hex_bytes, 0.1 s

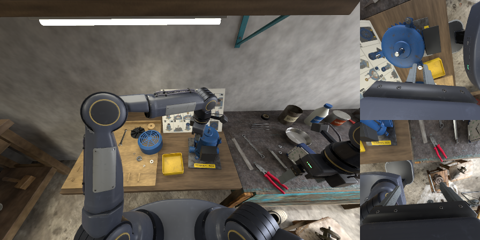R 373 404 133, 0 100 0, 100 0 3, 104. L 89 500 365, 0 100 0, -35 0 -94, 16. Base. Camera 1575, 0 73 69, 100 0 0

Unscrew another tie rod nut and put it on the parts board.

8008008008008008000E0800800800800801A73DAA800800800
